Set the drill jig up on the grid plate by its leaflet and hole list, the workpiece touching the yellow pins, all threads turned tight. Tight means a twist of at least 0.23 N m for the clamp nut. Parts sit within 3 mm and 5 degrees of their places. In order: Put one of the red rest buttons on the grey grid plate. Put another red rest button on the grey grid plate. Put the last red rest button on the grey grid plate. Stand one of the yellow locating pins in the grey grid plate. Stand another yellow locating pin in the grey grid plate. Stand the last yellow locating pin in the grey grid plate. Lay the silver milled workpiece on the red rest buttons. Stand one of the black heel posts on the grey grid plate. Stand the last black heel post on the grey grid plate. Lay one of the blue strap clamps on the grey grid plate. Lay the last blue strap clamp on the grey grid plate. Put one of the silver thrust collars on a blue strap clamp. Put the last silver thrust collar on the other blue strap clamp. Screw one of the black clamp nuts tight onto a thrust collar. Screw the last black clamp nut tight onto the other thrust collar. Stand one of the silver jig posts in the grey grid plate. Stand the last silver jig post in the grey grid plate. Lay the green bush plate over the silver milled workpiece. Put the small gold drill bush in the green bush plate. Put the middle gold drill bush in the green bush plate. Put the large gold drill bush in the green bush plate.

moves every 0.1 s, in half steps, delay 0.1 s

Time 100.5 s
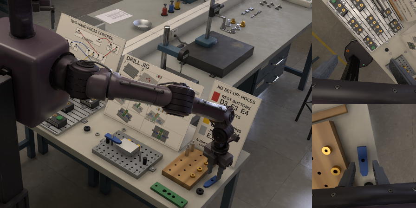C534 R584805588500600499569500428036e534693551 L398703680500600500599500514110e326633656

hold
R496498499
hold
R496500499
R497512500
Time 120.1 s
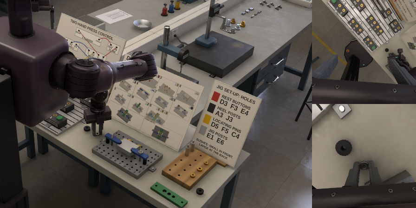C534 R462813652500600499592500539018e506700611 L398704680500600500599500514110e326633656

hold
hold
R501492499
R503480497
R504458493
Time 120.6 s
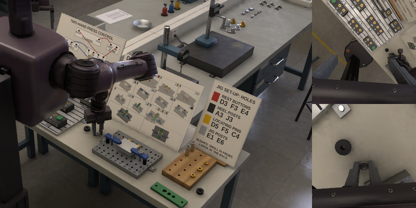C534 R463813652500600499592500539018e506700610 L398704680500600500599500514110e326633656

R508440486
R523438470e533456479
R537442452
R546450439
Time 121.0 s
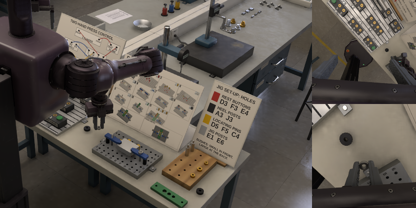C534 R465801649500600500592500539018e512692607 L398704680500600500599500514110e326633656

R549456436
R548464438
R543470442
R531488458
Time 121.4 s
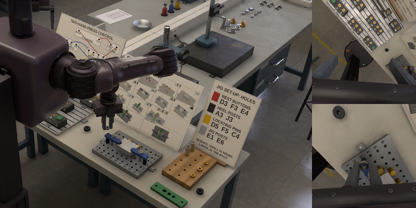C534 R475792636500600500592500539018e523684594 L398703680500600500599500514110e326633656

R518506475
R507508487
hold
hold
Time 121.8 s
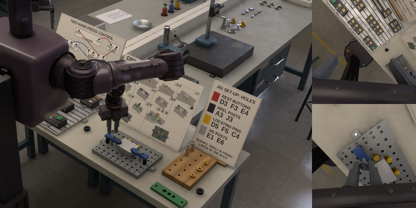C534 R480791629500600499592501539018e527683587 L398703680500600500599500514110e326633656

hold
R499504499
R499508499
R500510500
